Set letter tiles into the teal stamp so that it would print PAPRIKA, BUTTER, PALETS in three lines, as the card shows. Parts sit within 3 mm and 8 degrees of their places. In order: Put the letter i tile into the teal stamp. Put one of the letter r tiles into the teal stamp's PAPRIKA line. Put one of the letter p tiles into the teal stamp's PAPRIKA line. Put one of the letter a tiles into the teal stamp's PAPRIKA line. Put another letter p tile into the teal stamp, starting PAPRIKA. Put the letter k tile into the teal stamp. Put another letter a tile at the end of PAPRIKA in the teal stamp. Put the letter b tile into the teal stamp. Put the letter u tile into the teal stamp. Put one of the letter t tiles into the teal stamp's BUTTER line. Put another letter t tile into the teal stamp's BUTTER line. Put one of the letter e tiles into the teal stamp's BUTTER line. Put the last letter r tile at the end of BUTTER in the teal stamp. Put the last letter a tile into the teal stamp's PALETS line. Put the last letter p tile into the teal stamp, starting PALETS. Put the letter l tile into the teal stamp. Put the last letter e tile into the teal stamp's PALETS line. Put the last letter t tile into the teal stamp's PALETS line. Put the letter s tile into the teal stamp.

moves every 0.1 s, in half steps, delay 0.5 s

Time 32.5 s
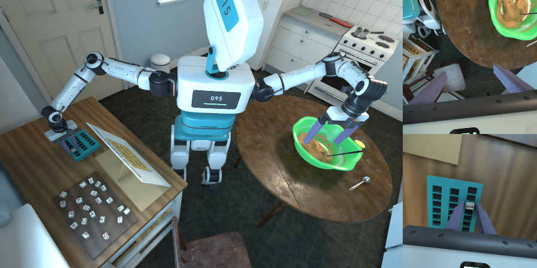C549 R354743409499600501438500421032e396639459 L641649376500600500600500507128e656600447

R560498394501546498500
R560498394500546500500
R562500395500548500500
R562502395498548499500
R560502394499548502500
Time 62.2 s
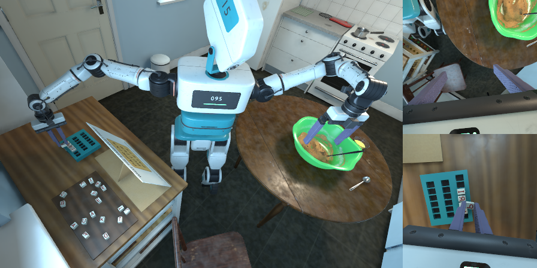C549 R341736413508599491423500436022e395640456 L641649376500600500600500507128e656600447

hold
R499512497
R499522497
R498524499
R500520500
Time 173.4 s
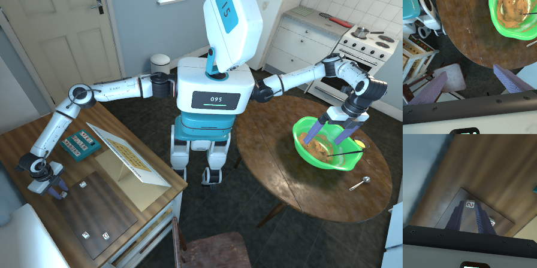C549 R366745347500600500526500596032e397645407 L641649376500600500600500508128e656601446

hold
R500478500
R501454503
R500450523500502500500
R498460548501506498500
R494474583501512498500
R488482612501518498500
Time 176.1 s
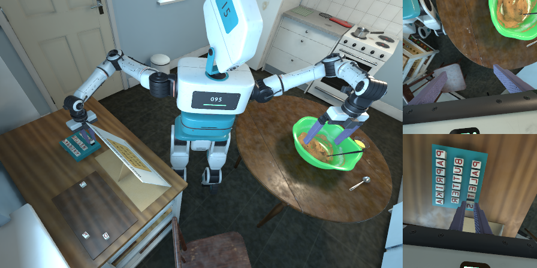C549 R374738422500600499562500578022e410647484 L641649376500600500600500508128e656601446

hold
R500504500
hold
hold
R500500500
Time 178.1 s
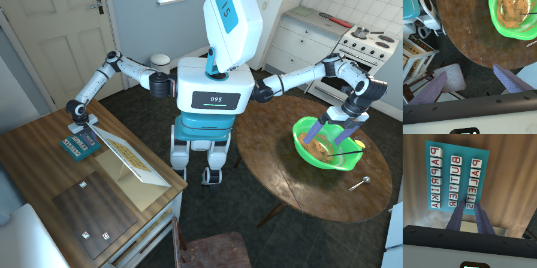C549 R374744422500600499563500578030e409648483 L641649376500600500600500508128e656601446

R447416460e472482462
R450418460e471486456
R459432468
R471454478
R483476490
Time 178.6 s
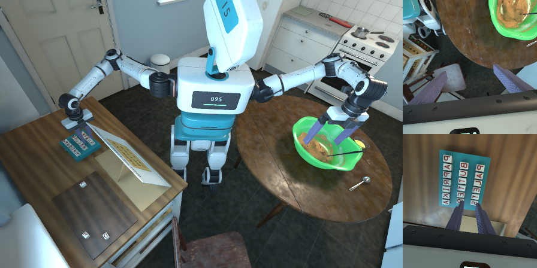C549 R370732419500600499563500578042e408645482 L641648376500600500600500507128e656601446

R491490495
hold
R500500500
hold
hold
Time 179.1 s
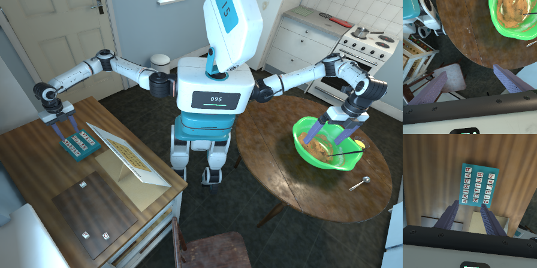C549 R359714410501600499563500578060e402642473 L641648376500600500600500508128e656601446

hold
hold
hold
hold
hold
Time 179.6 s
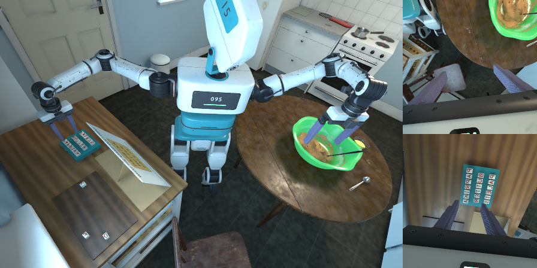C549 R358713410500600499563500578060e401642472 L641649376500600500600500507128e656601446

hold
hold
hold
hold
hold
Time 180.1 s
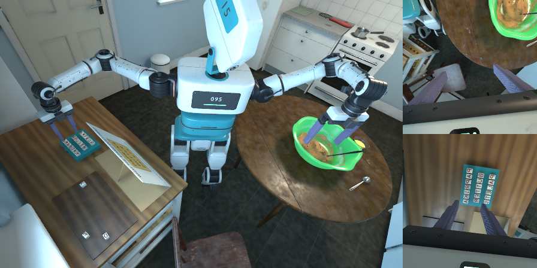C549 R358713410500600499563500578060e401642472 L641649376500600500600500507128e656601446

done
